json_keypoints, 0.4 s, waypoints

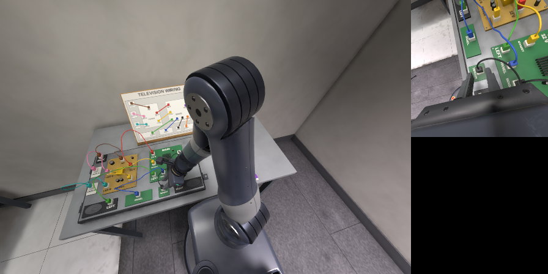R 285 252 103, -1 60 -80, 100 -1 -1, 30. Base. Head -15 51. Camera 14 135 722, 61 -16 -78, -26 -97 0
{"arm": {"points": [285.2, 180.3, 199.0, 259.7, 252.1, 103.0, 309.4, 251.8, 102.5]}, "base": [0.0, 0.0, 0.000], "head": [-0.262, 0.889]}

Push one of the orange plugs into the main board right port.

{"arm": {"points": [297.1, 146.1, 309.0, 271.3, 217.9, 213.0, 321.0, 217.7, 212.4]}, "base": [0.0, 0.3, 0.000], "head": [-0.261, 0.888]}
